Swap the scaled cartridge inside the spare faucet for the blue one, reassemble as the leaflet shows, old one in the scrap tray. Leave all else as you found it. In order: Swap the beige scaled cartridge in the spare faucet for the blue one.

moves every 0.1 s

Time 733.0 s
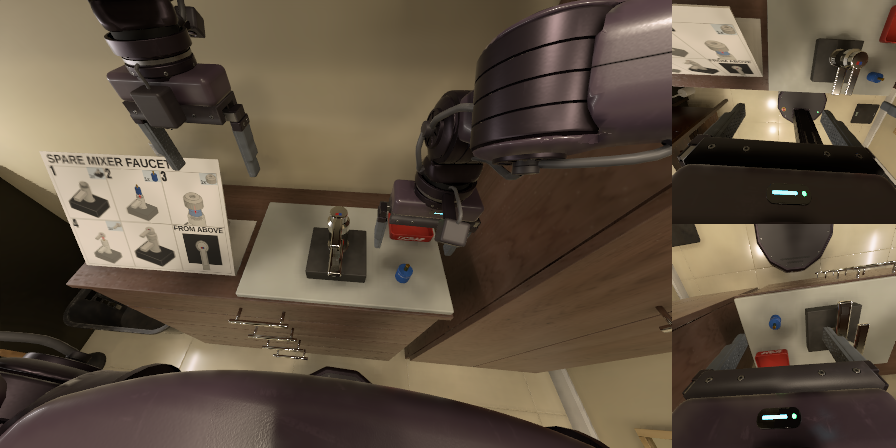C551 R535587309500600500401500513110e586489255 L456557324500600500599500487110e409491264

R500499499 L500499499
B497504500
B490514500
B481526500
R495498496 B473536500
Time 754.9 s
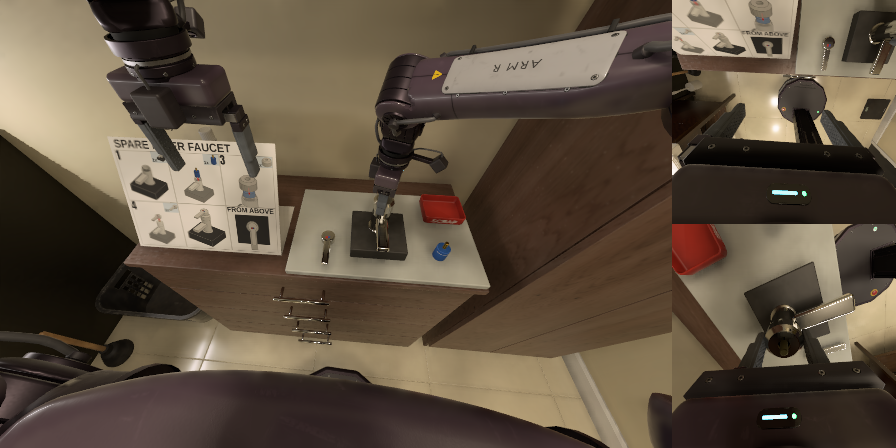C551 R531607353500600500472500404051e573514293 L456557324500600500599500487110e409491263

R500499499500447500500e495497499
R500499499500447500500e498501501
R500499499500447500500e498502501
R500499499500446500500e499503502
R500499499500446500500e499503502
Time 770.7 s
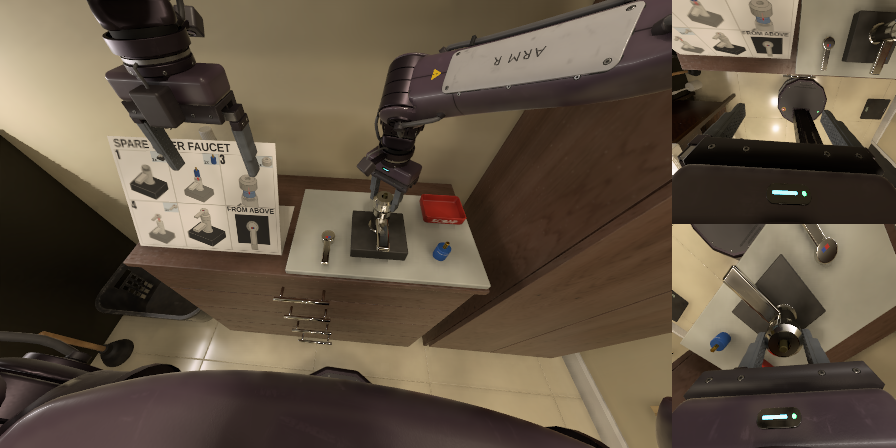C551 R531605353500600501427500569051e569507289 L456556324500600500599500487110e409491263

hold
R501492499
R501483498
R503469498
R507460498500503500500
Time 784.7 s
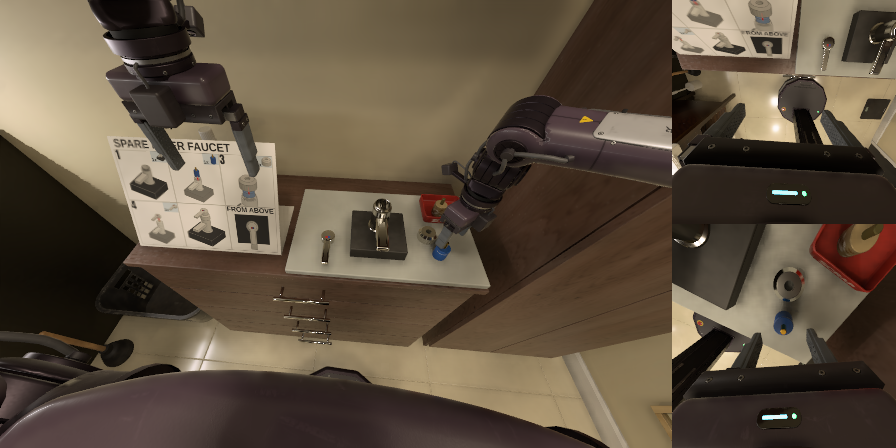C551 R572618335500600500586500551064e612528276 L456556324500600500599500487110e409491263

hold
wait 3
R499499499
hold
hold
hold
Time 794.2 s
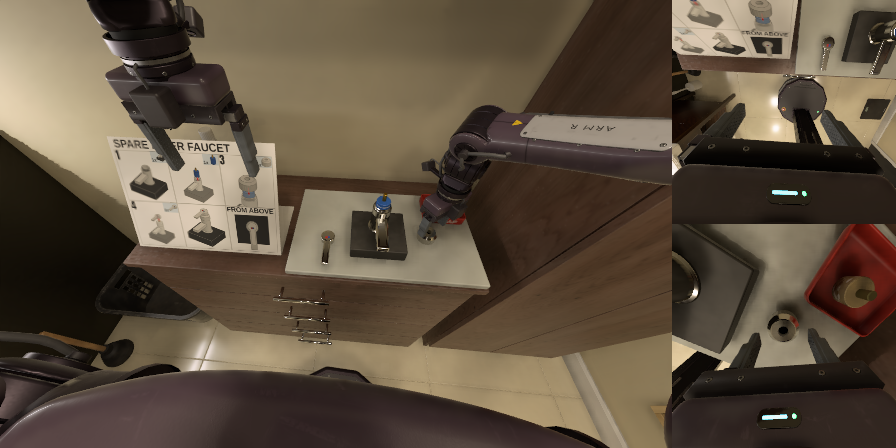C551 R567627350500600500586500551068e601530288 L456556324500600500599500487110e409491263

R500504499
R499509499
R499515499
R500519500
R500517499
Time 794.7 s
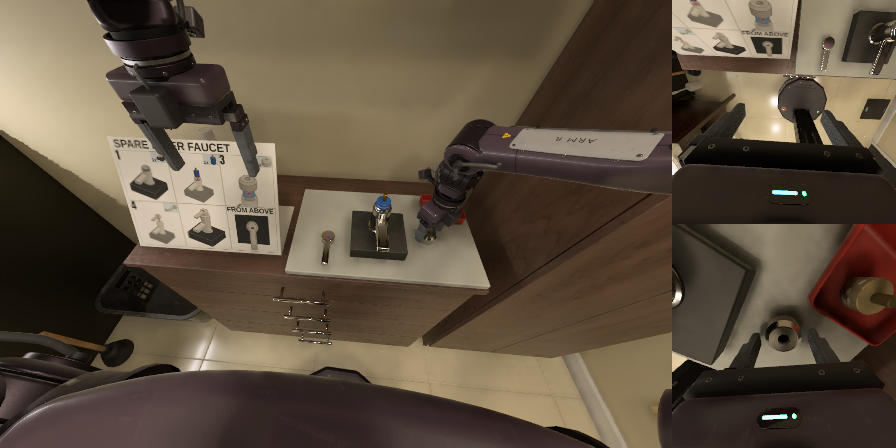C551 R567633350500600500586500551068e600533290 L456557324500600500599500487110e409491263

R500511499
R499505499
hold
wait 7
R500499499500500500460
R500499499500500500460
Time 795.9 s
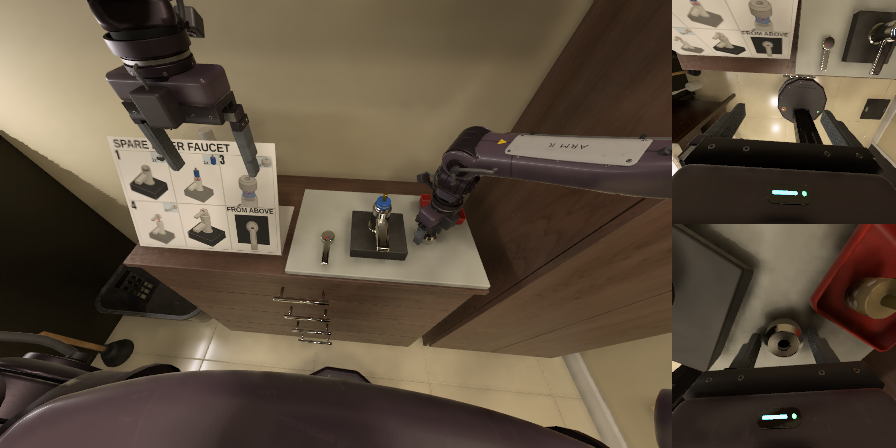C551 R567637350500600500586500551068e600535291 L456557324500600500599500487110e409491263

R500499499500500500460
hold
hold
R500499499500500500460
R500499499500500500490
R500499499500500500490
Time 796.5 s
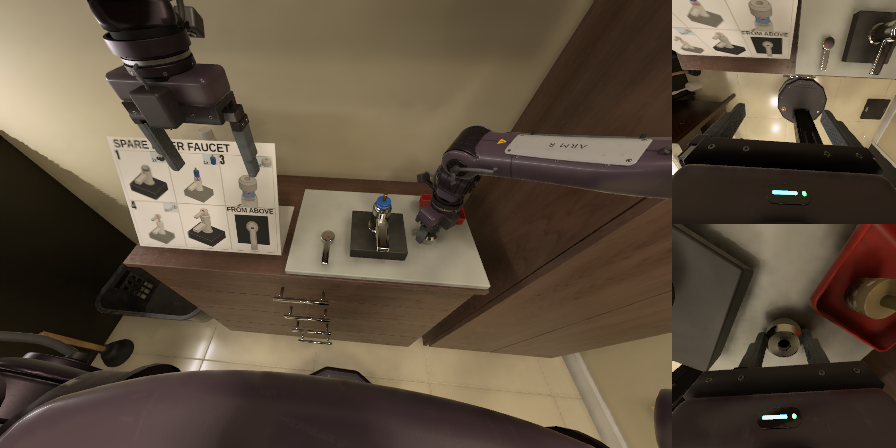C551 R567637350500600500586500551051e600535291 L456557324500600500599500487110e409491263

R500496499500498500490
R499489499500495500500
R499477499500490500500
R500463499500484500500
R500453499500479500500
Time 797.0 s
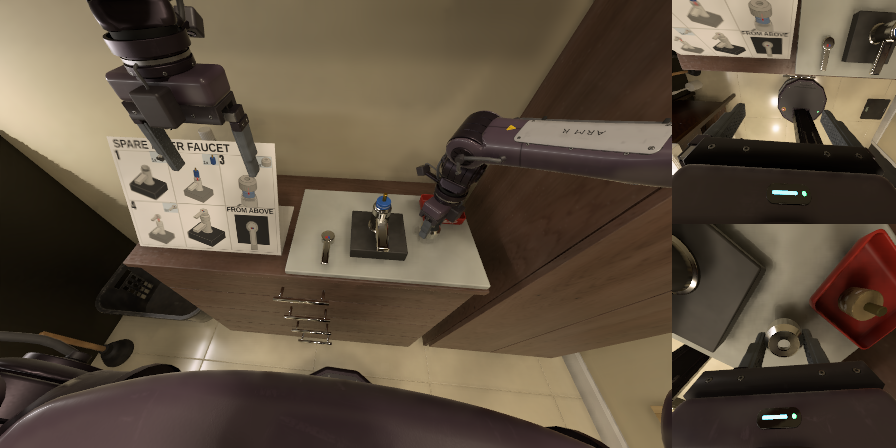C551 R567627350500600500577500564051e600530289 L456557324500600500599500487110e409491263

R498448498500476500500
R494447499500472500500
R487449500500469500500e482470495
R479456501500464500500e475472499
R471466502500458500500e471477502
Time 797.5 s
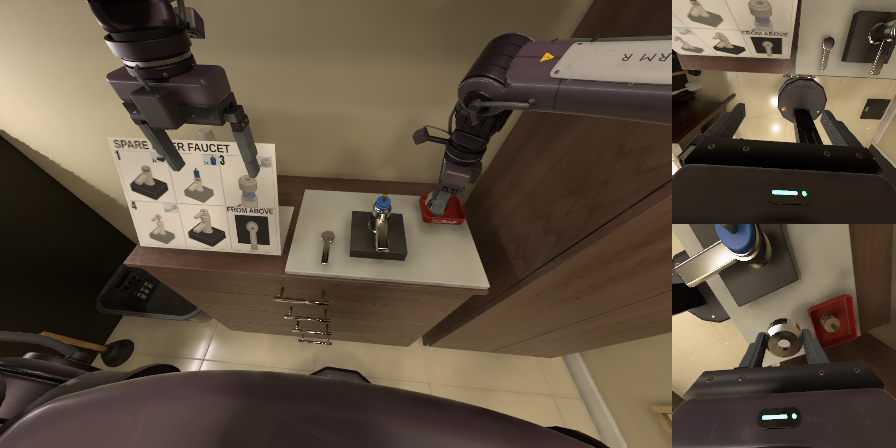C551 R563602351500600500538500592051e594514284 L456557324500600500599500487110e408491263

R463476502500454500500
R458484502500452500500
R455491502500452500500
R454497503500455500500
R461500503500464500500
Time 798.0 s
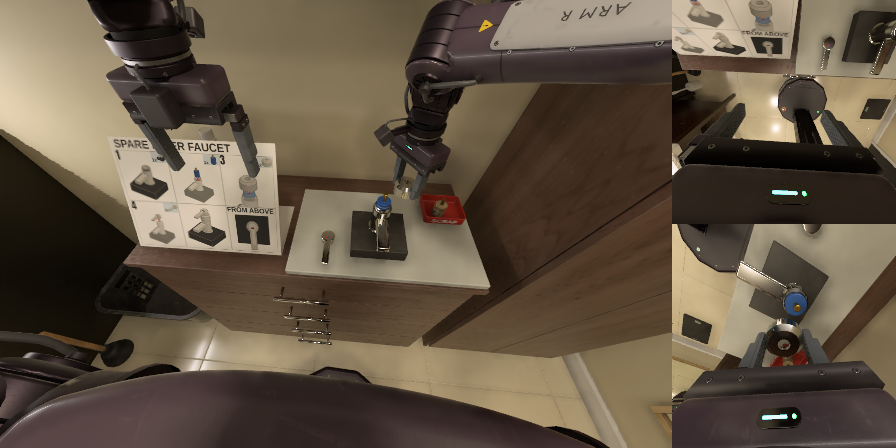C551 R541593352500600500453500588051e576506287 L456557324500600500599500487110e409491263

R473501501500476500500
R486500500500487501500
hold
hold
hold
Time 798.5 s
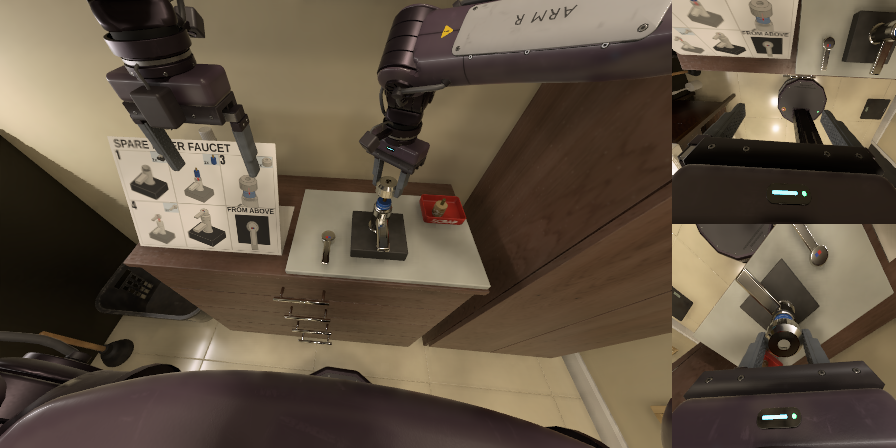C551 R531593353500600500427500569051e570506288 L456557324500600500599500487110e409491263

hold
R500506498
R500512498
R501518498
R502522498
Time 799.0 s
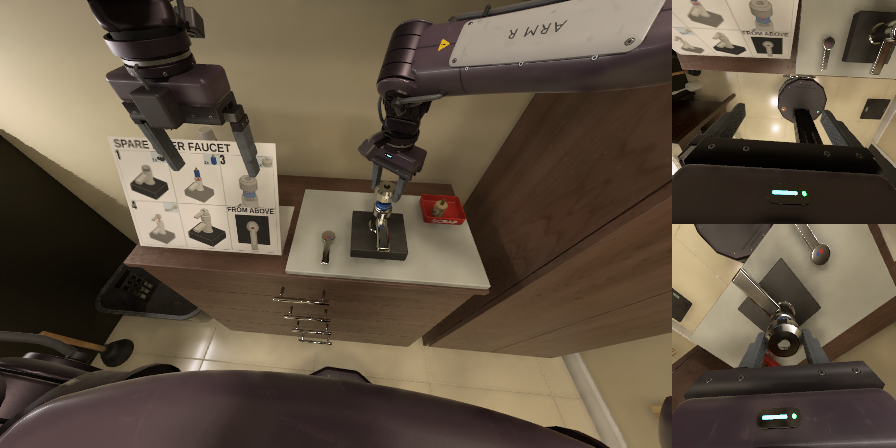C551 R531597353500600500428500569051e571508290 L456557324500600500599500487110e409491263

R502519499
R501513499
R500509498
R500508498501503500500
R501505498501522500500
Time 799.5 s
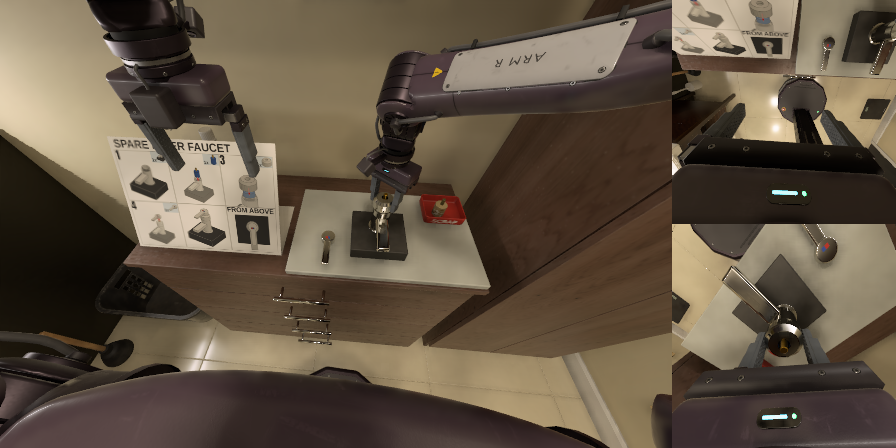C551 R531605353500600500428500570051e572511292 L456557324500600500599500487110e409491263

R500502498500542500500
R500502498500552500500
R500502498500554500500
R500502498500554500500
R500501498500554500500
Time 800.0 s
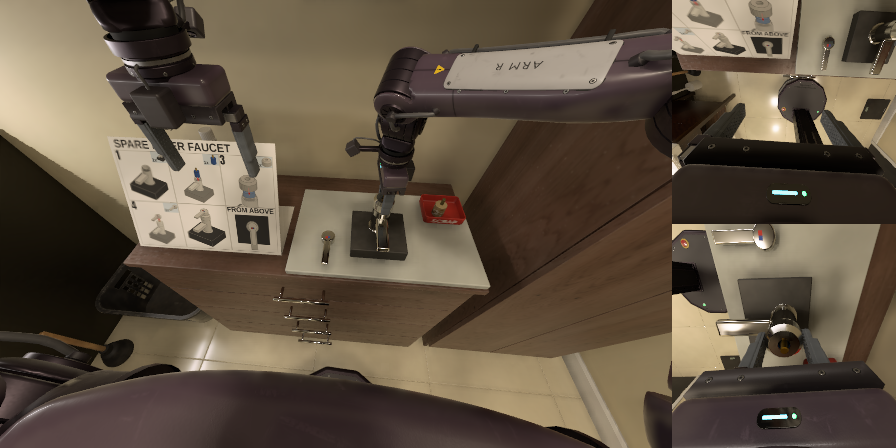C551 R531606353500600500502500600051e576518295 L456557324500600500599500487110e409491263

R500501498500554500500e501507504
R500501498500555500500e499502502
R500501498500554500500e498501501
R500501498500554500500e498501501
R500501498500554500500e499502501
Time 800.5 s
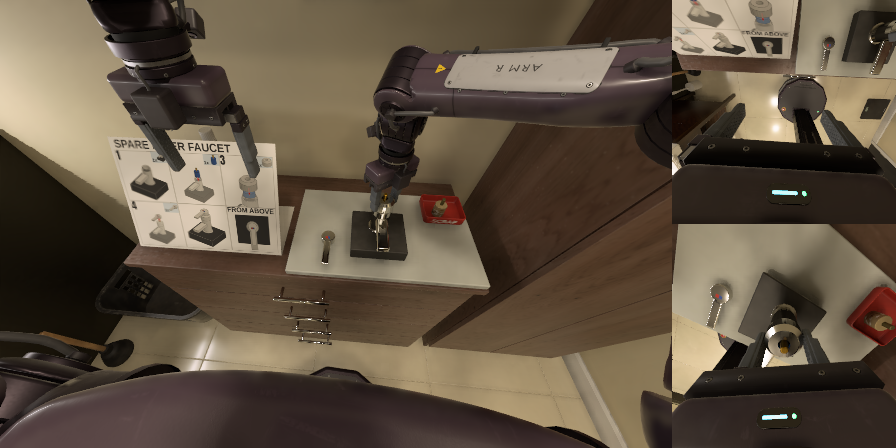C551 R531606353500600500586500550051e577519296 L456557324500600500599500487110e409491263

R500501498500554500500e498501501
R500501498500555500500e499502501
R500501498500554500500e499502502
R500501498500554500500e498501501
R500501498500554500500e498502502
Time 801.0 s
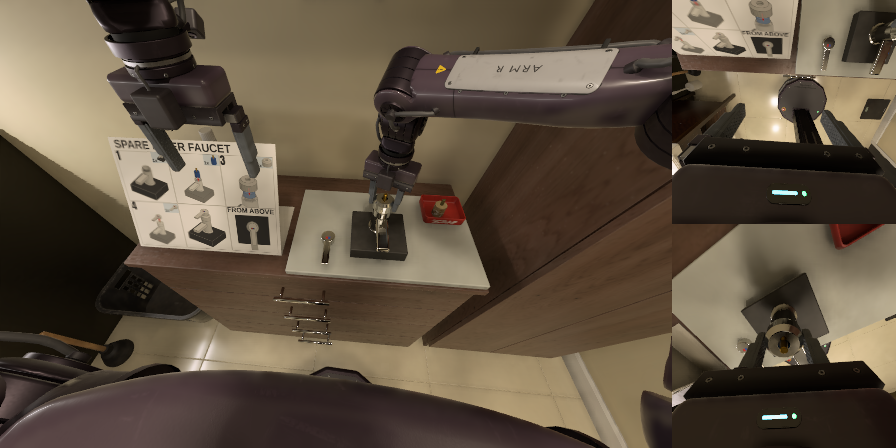C551 R531606353500600500583500444051e577519296 L456557324500600500599500487110e409491263

R500501498500554500500e498501501
R500501498500554500500e498502502
R500501498500554500500e498502502
R500501498500554500500e498501501
R500501498500554500500e498503502
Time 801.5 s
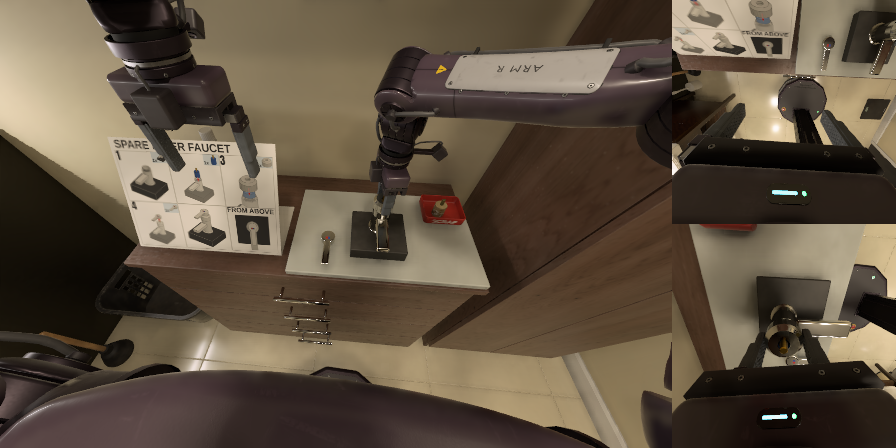C551 R531606353500600500495500400051e577519296 L456557324500600500599500487110e409491263

R500501498500554500500e498501501
R500501498500554500500e498502502
R500501498500554500500e498502502
R500501498500554500500e497501501
R500501498500554500500e498502502
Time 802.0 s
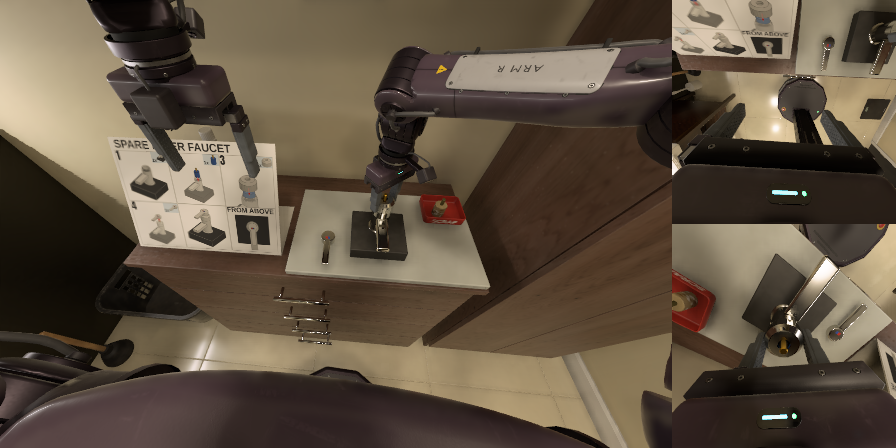C551 R531606353500600500418500443051e577519295 L456557324500600500599500487110e409491263

R500501498500554500500
R500501498500550500500
R500501498500532500500
hold
hold
